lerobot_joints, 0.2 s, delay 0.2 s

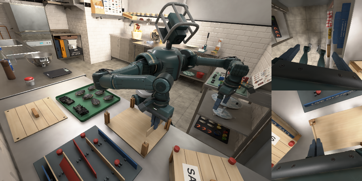R joints 87 80 -72 109 -86 105 106, 385 -407 146, 1 0 -100, -97 -23 -1, 3. L joints 99 19 -86 89 -82 97 -109, 463 36 153, 0 0 -100, 0 -100 0, 110. Torso joints 378. Base. Camera 636 -716 543, -69 52 -51, 56 82 8
{"right_j1.pos": 87.1, "right_j2.pos": 80.3, "right_j3.pos": -71.6, "right_j4.pos": 109.1, "right_j5.pos": -85.6, "right_j6.pos": 104.5, "right_j7.pos": 106.2, "right_grip.pos": 2, "left_j1.pos": 99.0, "left_j2.pos": 18.8, "left_j3.pos": -85.9, "left_j4.pos": 88.7, "left_j5.pos": -81.6, "left_j6.pos": 97.1, "left_j7.pos": -109.2, "left_grip.pos": 100, "t1.pos": 378.0, "forward.pos": 0.0, "left.pos": 0.0, "turn_left.pos": 0.0}

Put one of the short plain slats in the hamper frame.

{"right_j1.pos": 85.9, "right_j2.pos": 80.2, "right_j3.pos": -72.0, "right_j4.pos": 109.9, "right_j5.pos": -86.2, "right_j6.pos": 102.8, "right_j7.pos": 105.7, "right_grip.pos": 0, "left_j1.pos": 99.0, "left_j2.pos": 18.8, "left_j3.pos": -85.9, "left_j4.pos": 88.7, "left_j5.pos": -81.6, "left_j6.pos": 97.1, "left_j7.pos": -109.2, "left_grip.pos": 100, "t1.pos": 378.0, "forward.pos": 0.1, "left.pos": 0.0, "turn_left.pos": 0.0}
